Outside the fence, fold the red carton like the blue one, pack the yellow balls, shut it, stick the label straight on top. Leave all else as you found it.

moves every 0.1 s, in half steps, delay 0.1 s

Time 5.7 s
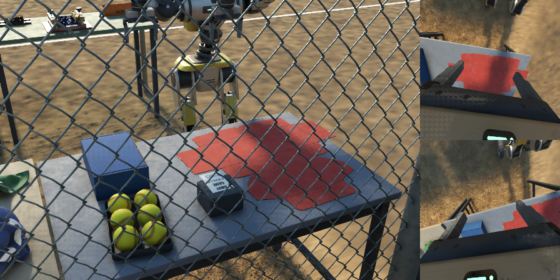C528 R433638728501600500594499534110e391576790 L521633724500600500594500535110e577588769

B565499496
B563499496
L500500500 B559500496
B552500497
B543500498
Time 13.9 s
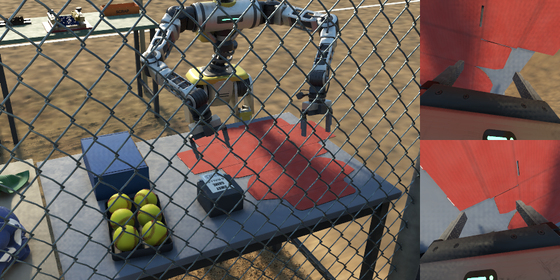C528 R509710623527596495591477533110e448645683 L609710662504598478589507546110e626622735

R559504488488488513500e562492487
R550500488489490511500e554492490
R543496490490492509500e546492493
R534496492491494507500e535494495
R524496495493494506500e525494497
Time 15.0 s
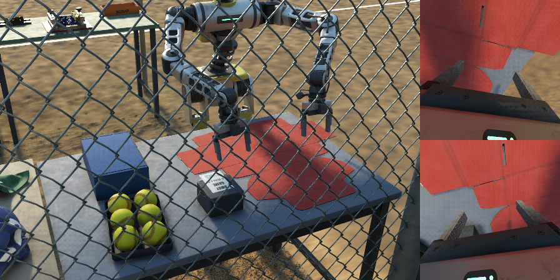C528 R526710620516598485589493546110e468642679 L609710662504598478589507546110e626622735

R499554513507498505480 L501554513507500503480
R500568515508498506500 L499568517508500506500
R501562513507500503500 L500562515507500505500e486532492
R502546512504500502500 L498546510506500502500e486524492
R502528505 L497526501
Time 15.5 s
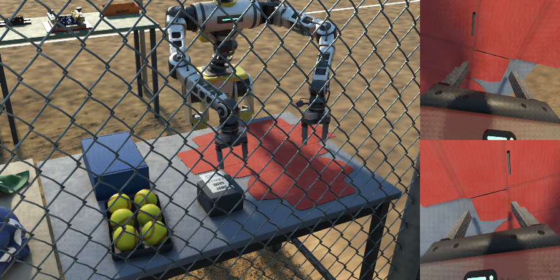C528 R526723622513599490589493546090e475648681 L609723666500599484589507546090e624630734

R503512503 L494512498
R509504504 L493504497
R511502505 L489502495
R513500505 L490500494
R511492505502500496500 L492492494499500502500
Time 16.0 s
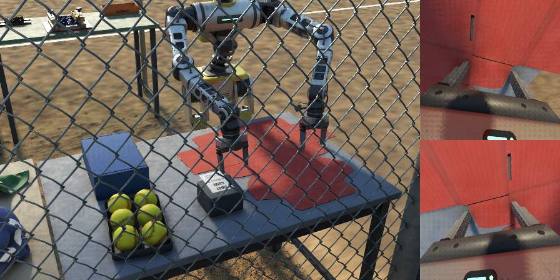C528 R527726624512599490589494546090e478649682 L608726665501599485589507546090e622632732

R509482504504500495500 L493482495496500505500
R509470504505500493500 L491470496494500508500
R513462505505498489500 L489462495494500510500
R517456507506498485500 L484454491492500514500
R521450511509500482489 L479450489491500518489
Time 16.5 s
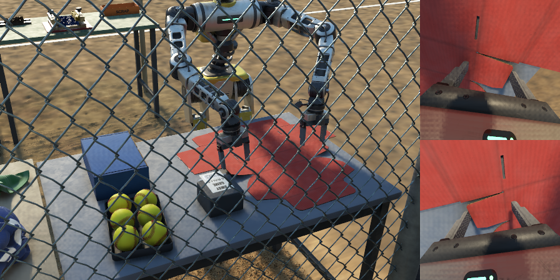C528 R528721624515599492588490546091e475648681 L607721665497598483588510546091e625630734

R529446514511500479500e475482492 L474446485489500521500e518480518
R541448521513498475488 L459446479487502525488
R547458524514498471500 L452454476486502529500
R556470527518498466487 L442468472484502534486
R561486531518500466500 L441486469484500534500
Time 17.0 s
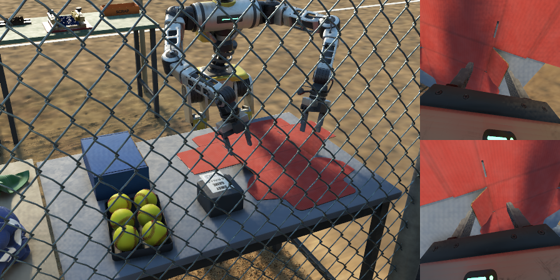C528 R533707627531595500585472544071e469643679 L602707662482595475585528545071e630625739

R562508532517500470487 L441508469485500531488
R559532531514500476500 L445532471487500525500
R548552524512500481491 L452550476490500520491
R542558519509500484500 L460556477491500516500
R532554517505500489500 L469554485494500510500e473544487
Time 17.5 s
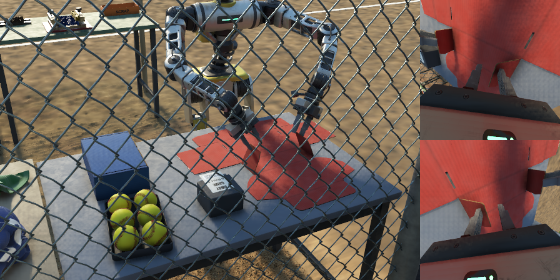C528 R548708634552584512576448539036e473650682 L587708655460584464575552540036e628634739

R521554513503500493500 L478554491e473538487
R514548508 L486548492499500502500e476532490
R506530502 L493530495e484520496
R502510501 Le494508500
hold
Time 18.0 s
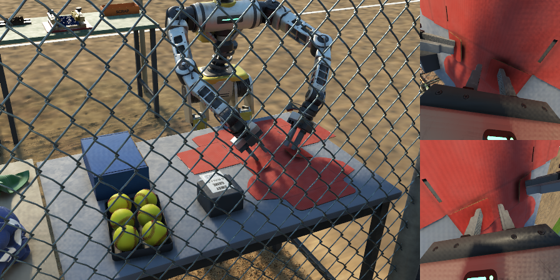C528 R553721637557581514572442538035e482654686 L582721652456581462573557538036e622644736

L500500500
R500496500499500502504 L502496501500500500503
R495476496498500504500 L506476502501500498500
R486452492498500506509 L514452508502500496510
R471426490496500509500 L523428518506500492500e534434512
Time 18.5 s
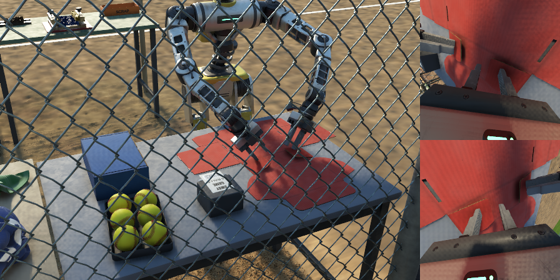C528 R553719637556582514573443538039e480654685 L582719652457582462573557538039e623642736

R453416494495498513517 L532416533510502487516e539420516
R425420497495496524500e425452478 L545420558517504481500e541416528
R400438502495496533513e425448482 L557438582523504475514
R382466503494496536500 L569468600526504474500
R368498506494496534511 L575498613525504476510
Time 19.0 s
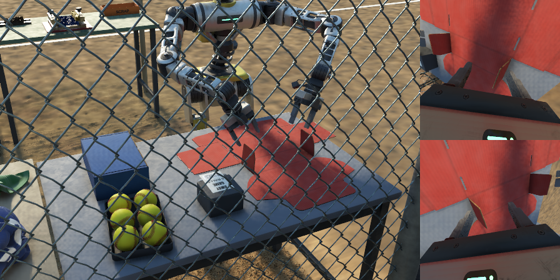C528 R537699636541591510581459542078e462644680 L592699664468591472581541542079e633623742

R363522506494498530500 L576522616522504479500
R366536505496498526511 L573536612519502480511e531490560
R375546505496498526500 L570548604519502480500e524496553
R388554504496498524500 L563556593518502482500e516504539
R419570501498498516500 L548570567512502487500
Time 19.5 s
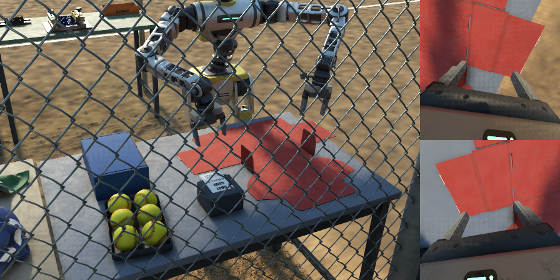C528 R502705637514599505588485545100e443640683 L611705693487599491588516546100e642618758

R452578500497500507500 L530578538506500492500e503538510
R477576499498500506500e507524505 L517578518e493544497
R490564498e517518501 L508564506
R499542497 L502542501501500498500
R502528501 L497526501
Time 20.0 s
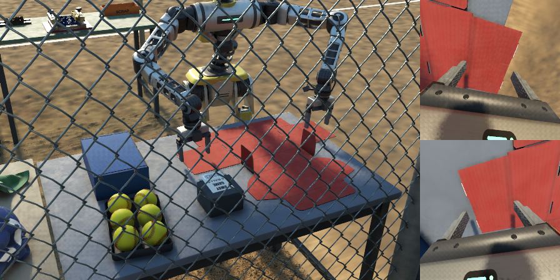C528 R490723637506600503589494546100e440646686 L619723703494600497589507546100e642626760

R506512500 L494512498
R509504504 L493504495
R513502505 L490500494
R514500508 L490498494
R512492507 L491490496
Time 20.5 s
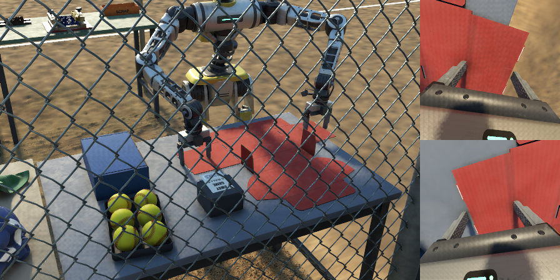C528 R491727637505600503589494546101e442647686 L618727703495600497588506546100e641628758

R506482502502500496500 L494480498499500502500
R506468500503500493500 L493468497495500507500
R509458504504500491500 L492460494494500508500
R517450507505500489500 L486452492495500513500
R521446511508500486500 L479446487494502515500
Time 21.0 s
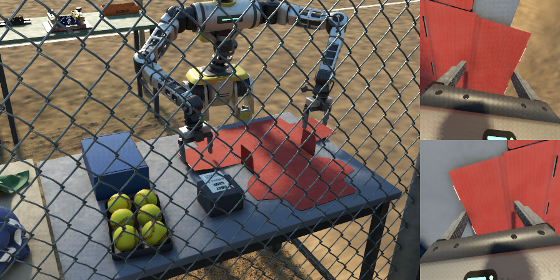C528 R492721638508600504589491546101e440646686 L616721702492600496588509546101e642626760

R534440516509498484500 L466440482491502516500
R545438523510498480500 L455438477491500518500
R556442527511500479500 L445440471489500521500
R565452531512500477500 L436450467487500525500e501488498
R572468536512498477500e508502497 L428466464487500525500
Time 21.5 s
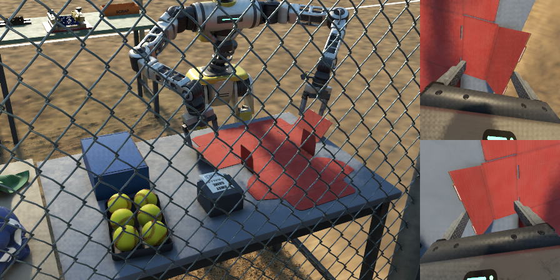C528 R500705642520597510587477544101e437642686 L609706698480597490586523545101e644622765

R575484538512498477500e512504496 L426484463489502521500
R572502536510498480500 L430502465490502520500
R561514530509500484500 L441512469491500516500
R536516517506500490500 L465514481495500511500
R513512505
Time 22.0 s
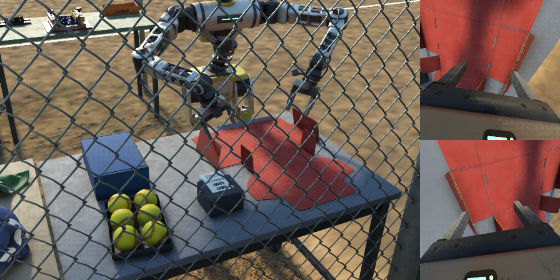C528 R517700651535592518582460542099e441643685 L592700690465592481581540542099e642622759

hold
hold
L498500499
R497498501500500500497 L497498501500500500497
R487486510498500506500 L500486515502500494500
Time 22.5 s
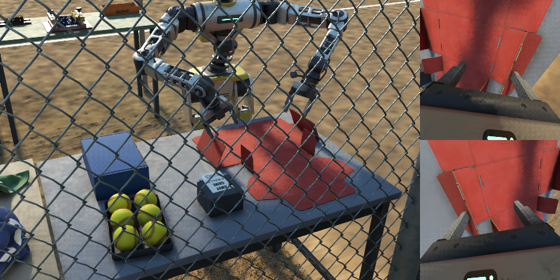C528 R518701651537591519581458542100e441644685 L590701689463591481581542542100e641623758

R473472519493500512497 L502472533505500487495
R459472537490500520500 L493472553510500480500
R451484556488500523497 L483486573512500477497
R444506574487500525500 L473508591513500473500
R442528584487500527500 L468528599515500474500
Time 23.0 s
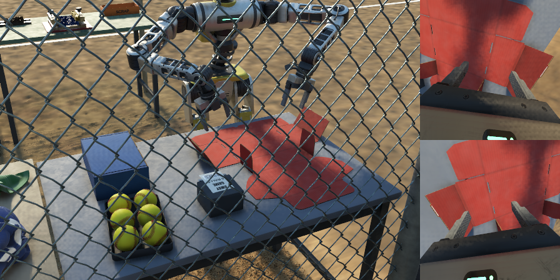C528 R510697659525596513585472544092e433640687 L589697699475596487585528544091e642618761

R448552578490500524500 L467550586514500477500
R463570558493500517500e487506512 L474570563509500482500e484524461
R480586533496500509500e498524510 L486586535506500490500e482536460
R492592514498500506500e510538508 L494594515e482546469
R498582506e515538506 L498582506501500498500
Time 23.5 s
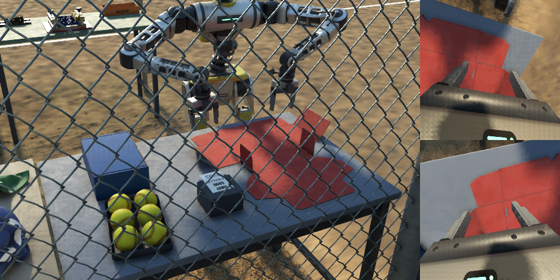C528 R499711675508600504589492545092e426642692 L582711719493600496589508546091e640622754

R501564503e514524502 L499562502
R502542501 L498540499
R504524502 L499524497
R506510502 L497512497
R507504503 L493504497
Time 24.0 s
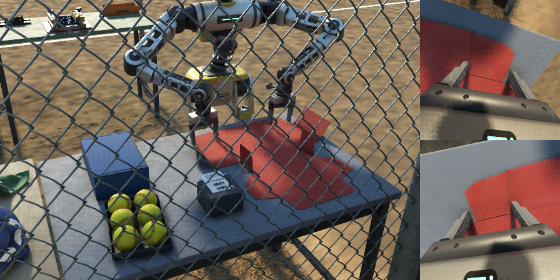C528 R499726676506600503589493546092e429648693 L581726719494600497589507546091e636630750

R509502504 L487502495
R513500505500498500497 L487500495
R511492505502498496500 L490492494498500504497
R507482503502500494500 L493482495498500506497
R508470506504500491500 L492470494496500509500
